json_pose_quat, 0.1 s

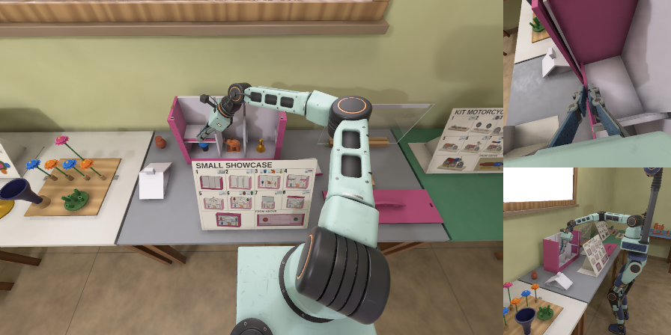R 578 343 172, 1 64 -77, 100 -1 0, 6. Base. Camera -9 134 810, 56 -1 -83, -1 -100 0
{"arm": {"position": [0.578, 0.343, 0.172], "rotation": [0.240, -0.668, -0.661, -0.243], "gripper": 0.006}, "base": [0.000, 0.000, 0.000]}

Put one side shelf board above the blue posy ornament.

{"arm": {"position": [0.578, 0.343, 0.168], "rotation": [0.240, -0.667, -0.661, -0.244], "gripper": 0.000}}
